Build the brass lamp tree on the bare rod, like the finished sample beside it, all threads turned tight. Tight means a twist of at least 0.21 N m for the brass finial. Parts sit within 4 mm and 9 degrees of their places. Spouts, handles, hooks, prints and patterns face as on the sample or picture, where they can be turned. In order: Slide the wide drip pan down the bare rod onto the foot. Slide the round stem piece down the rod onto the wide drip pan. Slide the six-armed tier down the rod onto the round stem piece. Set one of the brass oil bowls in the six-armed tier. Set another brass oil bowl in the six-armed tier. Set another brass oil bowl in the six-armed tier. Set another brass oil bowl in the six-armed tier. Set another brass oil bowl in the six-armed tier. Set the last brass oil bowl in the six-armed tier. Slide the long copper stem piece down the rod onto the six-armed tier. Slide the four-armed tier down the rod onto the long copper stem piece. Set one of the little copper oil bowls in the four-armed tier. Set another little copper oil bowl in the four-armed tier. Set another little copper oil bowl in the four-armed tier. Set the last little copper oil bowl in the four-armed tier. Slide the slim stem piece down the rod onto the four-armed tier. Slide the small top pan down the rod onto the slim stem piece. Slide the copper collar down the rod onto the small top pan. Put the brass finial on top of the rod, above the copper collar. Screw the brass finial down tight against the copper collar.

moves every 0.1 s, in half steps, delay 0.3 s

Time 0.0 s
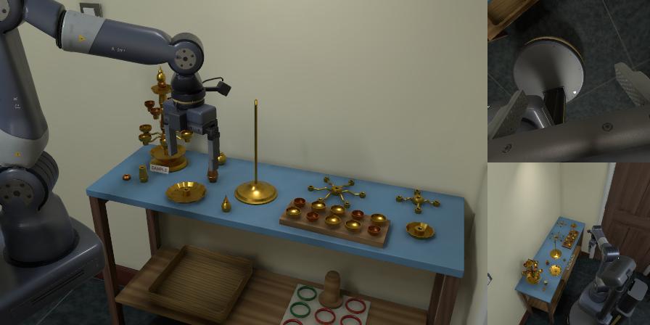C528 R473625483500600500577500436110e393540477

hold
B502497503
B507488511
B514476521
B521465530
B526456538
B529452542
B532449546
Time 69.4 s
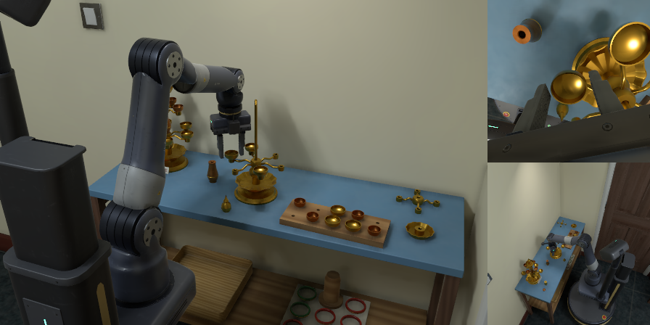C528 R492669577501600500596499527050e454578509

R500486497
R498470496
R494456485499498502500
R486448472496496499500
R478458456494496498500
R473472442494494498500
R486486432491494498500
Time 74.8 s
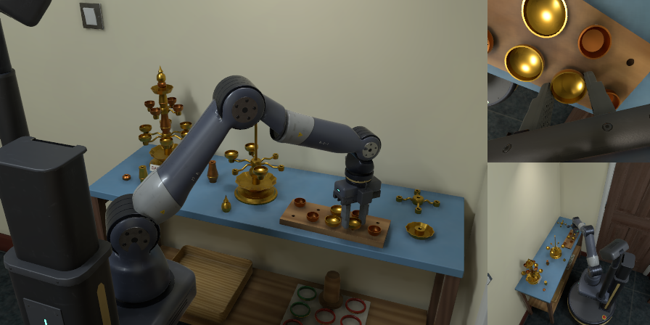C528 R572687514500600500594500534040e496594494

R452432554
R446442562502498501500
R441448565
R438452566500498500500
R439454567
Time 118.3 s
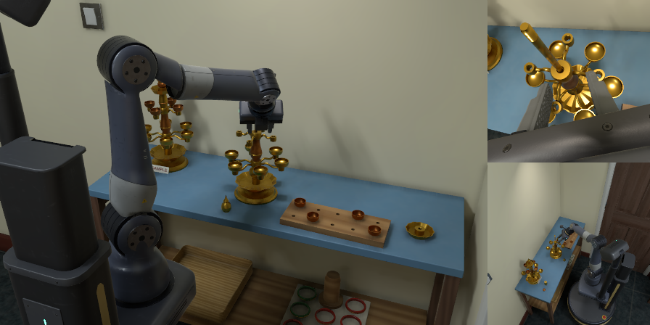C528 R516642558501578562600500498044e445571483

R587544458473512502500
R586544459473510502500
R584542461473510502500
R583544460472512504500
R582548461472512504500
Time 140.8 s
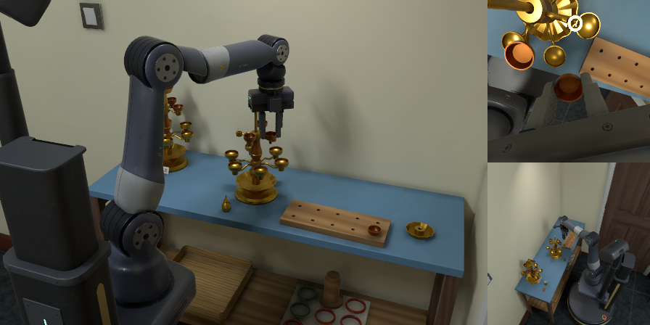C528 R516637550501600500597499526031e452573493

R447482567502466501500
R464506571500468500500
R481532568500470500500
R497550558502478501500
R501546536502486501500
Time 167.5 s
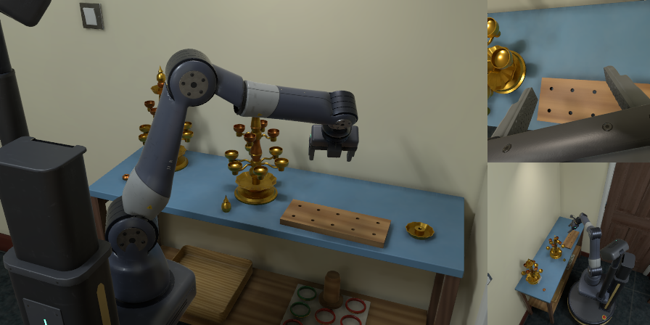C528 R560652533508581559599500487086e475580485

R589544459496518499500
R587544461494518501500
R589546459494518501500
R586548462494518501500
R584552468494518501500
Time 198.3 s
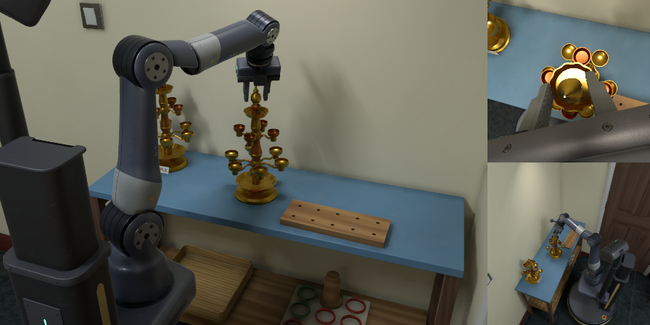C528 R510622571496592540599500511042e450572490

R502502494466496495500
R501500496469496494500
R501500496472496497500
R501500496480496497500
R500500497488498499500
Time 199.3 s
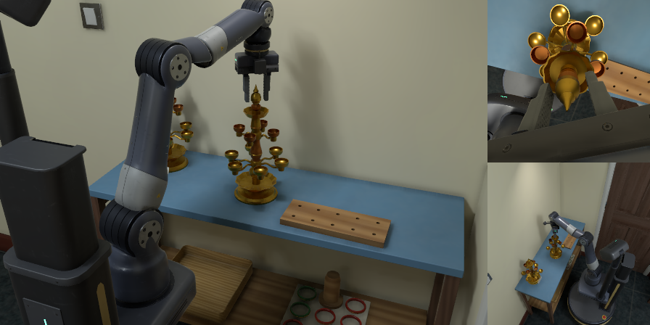C528 R511623570500600500598500517042e458577505

hold
hold
hold
R501500498500506500500
R501500498500542500500
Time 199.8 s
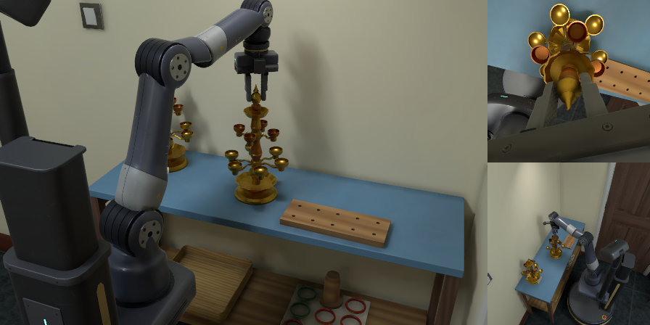C528 R510623570500600500599500517028e458577505

R501500498500580500500
R501500498500596500490
R501500498500598500500
R501500498500598500500
R501500498500598500500
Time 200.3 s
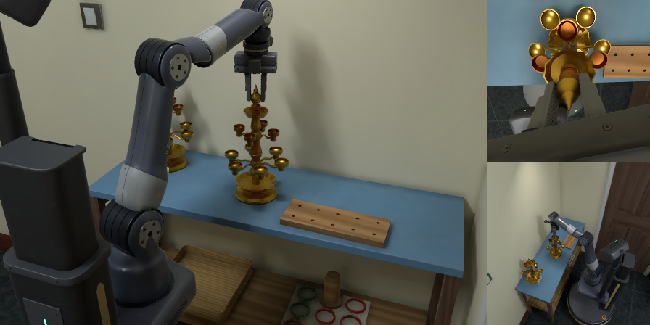C528 R510623570500600500597500476027e458577505

R501500498500600500500
R501500498500600500500
R501500498500598500500
R500500500500598500500
R500500500500600500500
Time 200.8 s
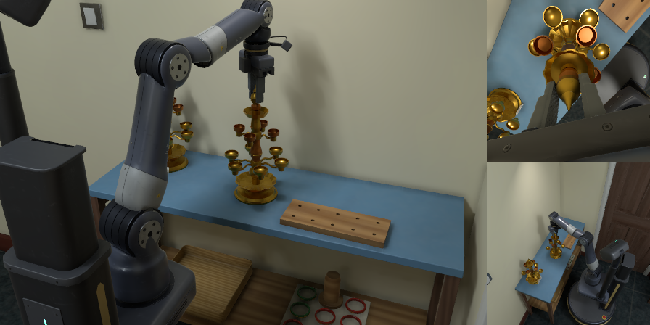C528 R510623570500600500538500408027e458577505

R500500500500602500500
R500500500500600500500
R500500500500600500500
R500500500500600500500
R502500501500598500500
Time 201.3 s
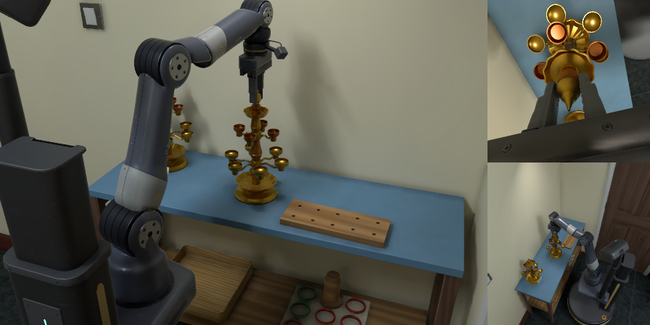C528 R510623569500600500448500415027e458577504

R502500501500598500500
R502500501500602500500
R502500501500600500500
R502500501500594500511
R502500501500558500500
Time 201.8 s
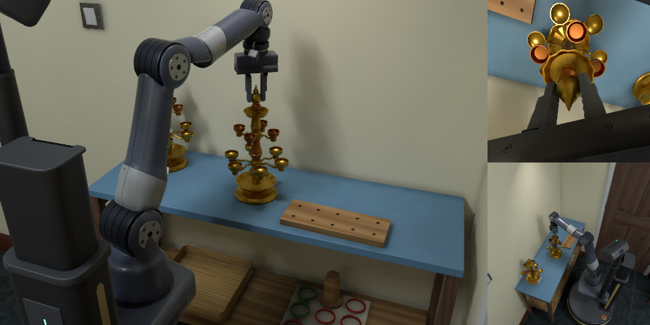C528 R510623569500600500400500502027e458577504

hold
hold
R498498499500492500500
R498500499500454500500
R501500498500412500500
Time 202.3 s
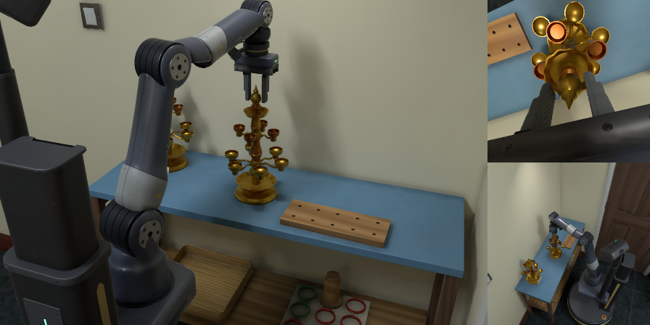C528 R511623570500600500411500545038e458577505

R501498498500394500500
R501498498500390500500
R498500499500390500500
R498500499500390500500
R498498499500390500500
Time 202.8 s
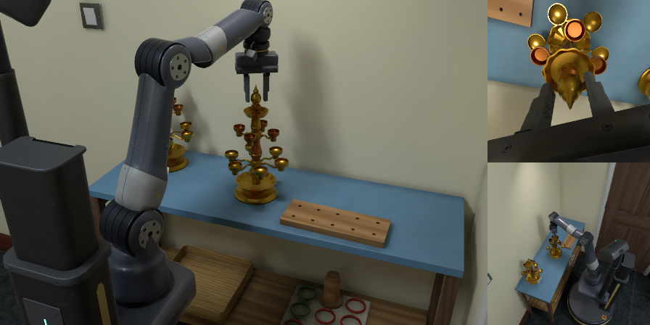C528 R511623570500600500402500481038e458577505

R501498498500390500500
R501498498500390500500
R500500500500390500500
R498500499500390500500
R500500497500390500500
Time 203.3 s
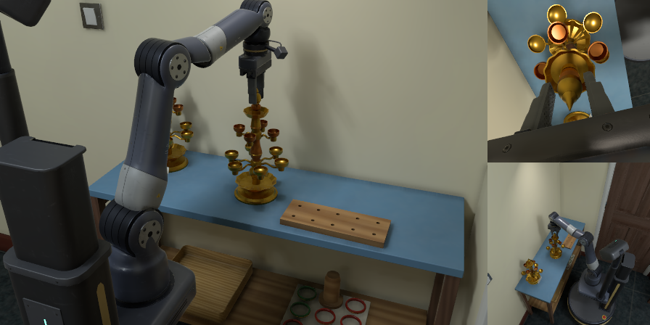C528 R511623570501600500466500406038e458577504

R500498497500390500500
R500498500500392500500
R500498500500392500500
R500500497500392500500
R500500497500390500500
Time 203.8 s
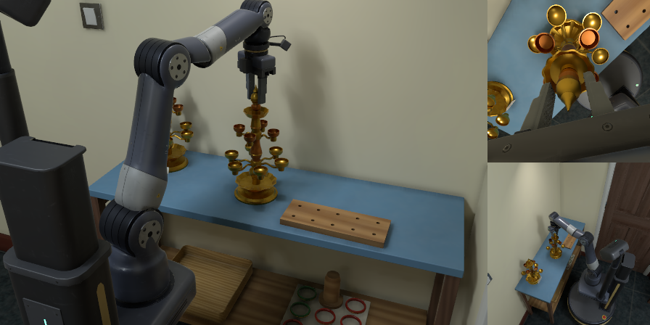C528 R511623569500600500565500424038e458577504

R500500500500388500500
R500500500500390500500
R500498497500390500500
R500498497500390500500
R498498499500390500500
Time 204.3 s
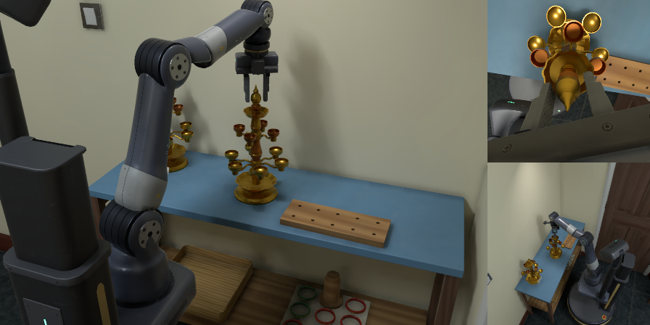C528 R511623570500600500598500518038e458577504

R500500500500390500500
R501500498500392500500
R500500497500392500500
R500498497501390498500
R498498499501390498500
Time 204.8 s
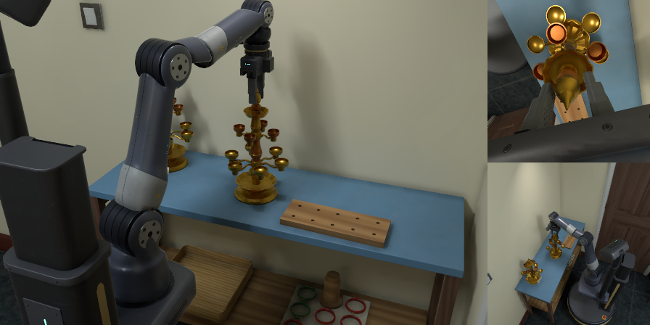C528 R511623570500600500525500597038e458577505

R498498499500398500500
R500500500500436500500
R501500498500478500500
hold
hold
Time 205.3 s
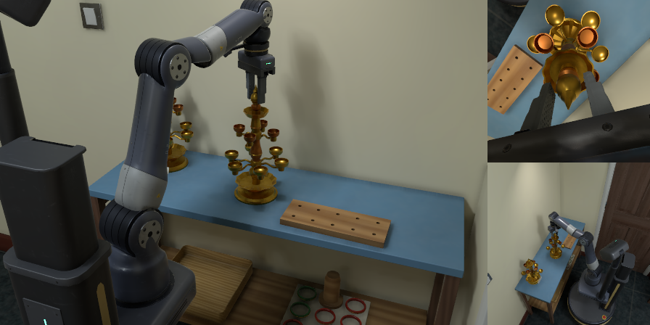C528 R510623570500600500442500581038e458577505

R498498499502502501483
hold
R501500498500500500500
R501500498
R501500498500508500500
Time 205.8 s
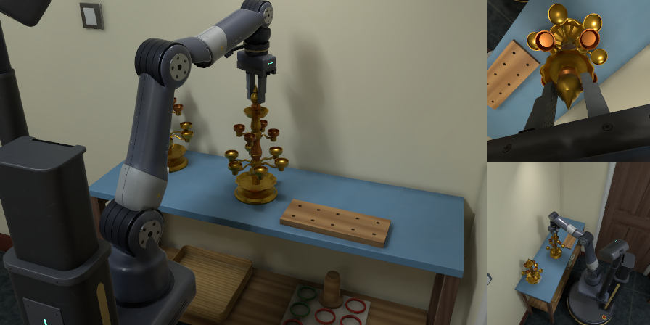C528 R510623570500600500439500579029e458577505

R501500498500546500500
R501500498500588500490
R500500500500606500500
R500500500500608500500
R500500500500608500500
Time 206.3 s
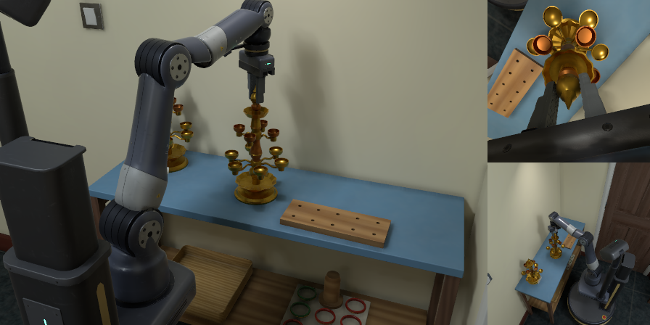C528 R510623570500600500460500592028e458577505

R500500500500610500500
R500500500500610500500
R500500500499610502500
R500500500499610502500
R502500501500610500500
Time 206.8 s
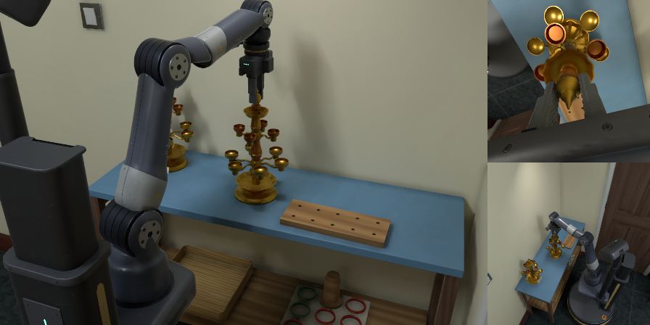C528 R510623569500600500566500575028e458577504

R502500501500610500500
R502500501500610500500
R502500501500608500500
R502500501500610500500
R502500501500610500500
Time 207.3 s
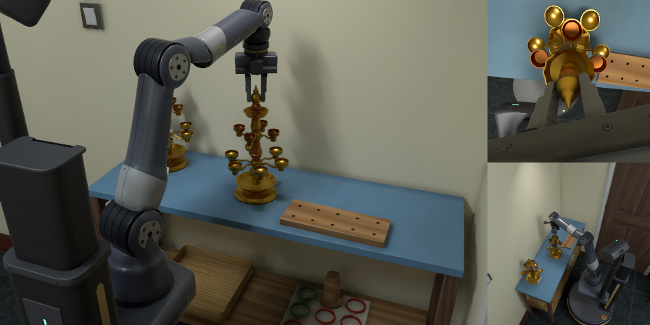C528 R510623569500600500600500490028e458577504

R502500501500610500500
R502500501500610500500
R503500500500610500500
R503500500500610500500
R503500500500608500500
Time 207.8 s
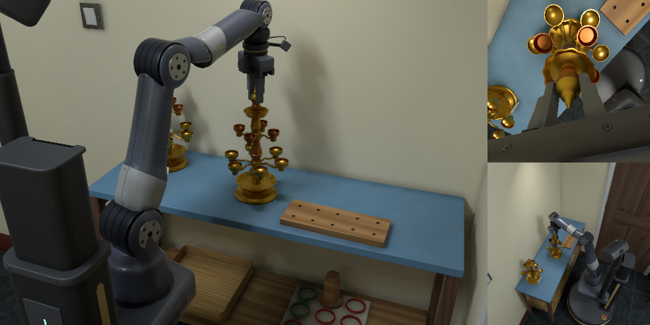C528 R510623569500600500532500405028e458577504

R503500500500608500500
R503500500500610500500
R503500500500610500500
R503500500500610500500
R503500500500608500500
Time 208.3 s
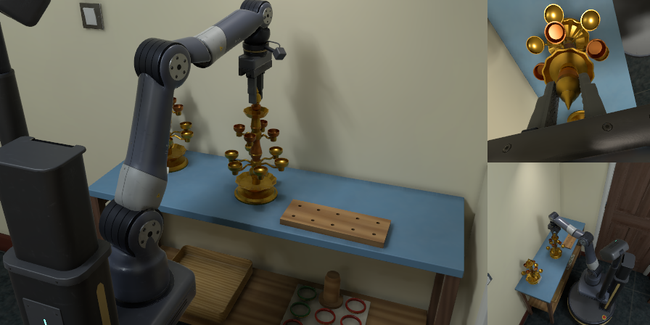C528 R510623570500600500443500418028e458577505

R501500498500610500500
R501500498500610500500
R501500498500604500510
R501500498500564500500
hold
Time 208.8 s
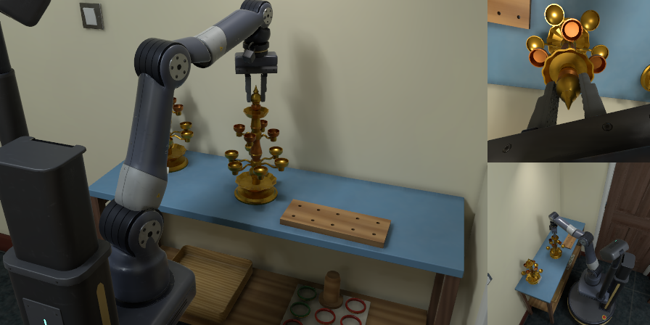C528 R510623570500600500402500518028e458577504

hold
R501498498500492500500
R501498498500454500500
R498500499500412500500
R498500499500394500500
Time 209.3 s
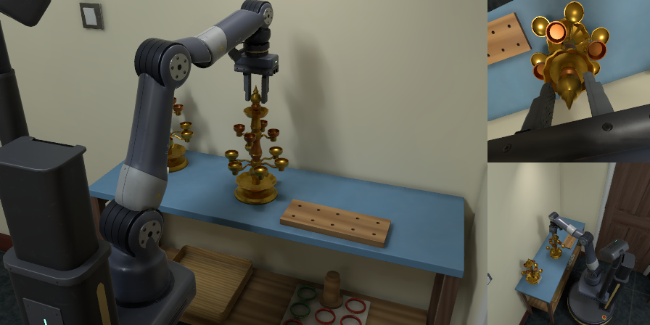C528 R511624570500600500410500544038e458577504

R498498499500390500500
R501498498500388500500
R501500498500388500500
R500500497500392500500
R498498499500390500500
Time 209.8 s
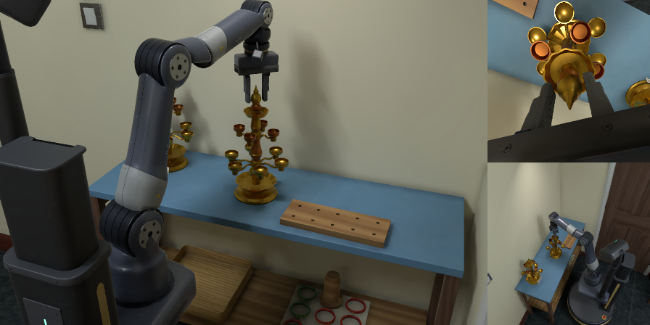C528 R511623570500600500408500461038e458577505

R498498499500388500500
R500500500500392500500
R500500500502392501500
R501500498502390501500
R500498497500390500500
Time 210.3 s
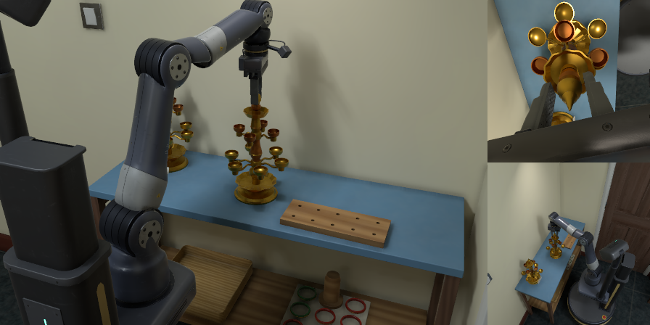C528 R511624570500600500487500401038e458577505

R498498499500390500500
R498498499500390500500
R501500498500390500500
R501500498500392500500
R500500497500390500500
